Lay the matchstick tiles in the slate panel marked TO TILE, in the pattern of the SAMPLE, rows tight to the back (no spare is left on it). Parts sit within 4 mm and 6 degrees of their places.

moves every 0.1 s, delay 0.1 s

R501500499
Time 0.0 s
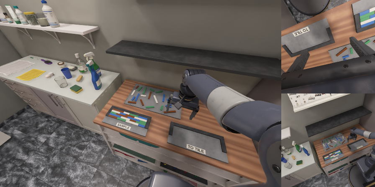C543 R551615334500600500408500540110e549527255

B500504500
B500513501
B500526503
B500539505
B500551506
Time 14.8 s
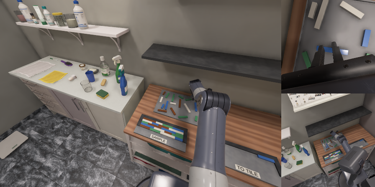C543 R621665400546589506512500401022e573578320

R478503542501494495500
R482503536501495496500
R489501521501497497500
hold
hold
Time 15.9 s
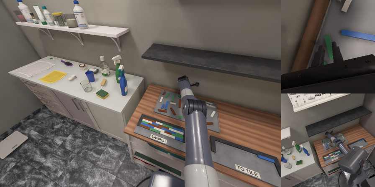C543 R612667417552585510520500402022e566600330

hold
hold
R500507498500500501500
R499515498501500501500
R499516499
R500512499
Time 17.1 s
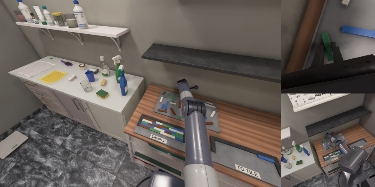C543 R611674417551585511520501402022e566602330

R500499498
hold
R500494499
R501487499
R505483489500501500500
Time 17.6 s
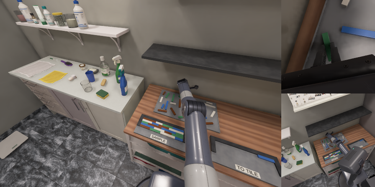C543 R611672417551585511520501402015e566602330

R512486472500504500500
R518489458500506500500
R521492451500507501500
R522494449500507501500
R523495449499508500500
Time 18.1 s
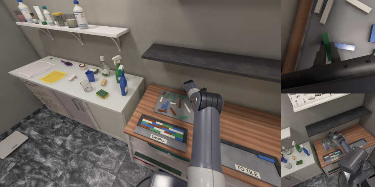C543 R620667399552585507511501401015e569581323

R523495448499508500500
R522496449500507500500
R522497448500507500500
R522497448499508500500
R522497449499508500500
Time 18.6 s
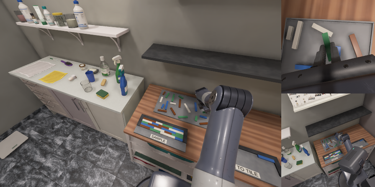C543 R632665372552585499498501400015e576564311

R522498449500507500500
R522499449500507500500
R522499450499507500500
R522500449499508500500
R522500449500508500500
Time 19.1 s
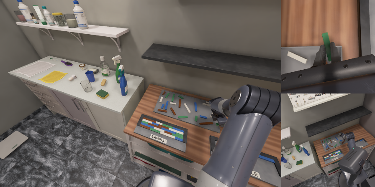C543 R644664345552585492484500401015e582555299

R522501449500507500500
R522502449500507500500
R522503449500507500500
R522503450500507500500
R520504452499507500500
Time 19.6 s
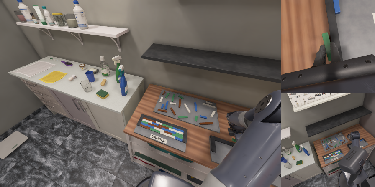C543 R656666317550586485471500404015e590551288

R518505456499507499500
R514504468500505499500
R506501485500502500500
hold
hold
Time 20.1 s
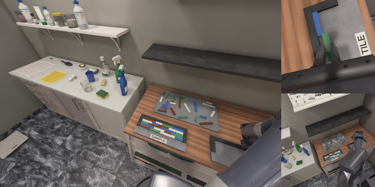C543 R663668301548585481463500407015e596550281

hold
hold
hold
R499500501
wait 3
R499505499
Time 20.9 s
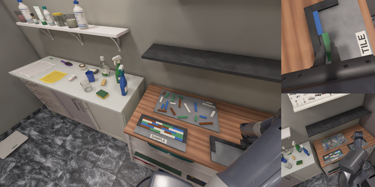C543 R663668302549585481463500407015e596550281

R500510499
R501510499
R501507499500500499500
R501503499
R502501499
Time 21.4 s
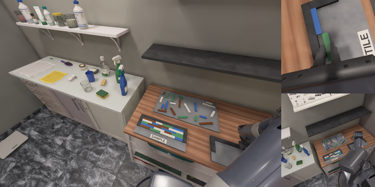C543 R664672302549585480463500407015e598553282

hold
hold
R500500499500500500510
R500500499500500500507
hold
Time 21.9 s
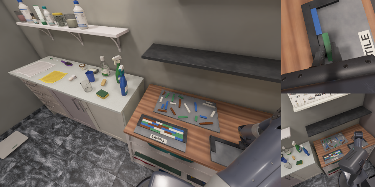C543 R664672302549585481463500407023e598553283

hold
R500498500
R499493500
R498489497
R496492483
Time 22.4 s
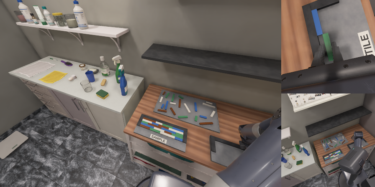C543 R664671302549585481463500407022e598552282

R495497472
R496504478
R499508493
R503507507
R507502514
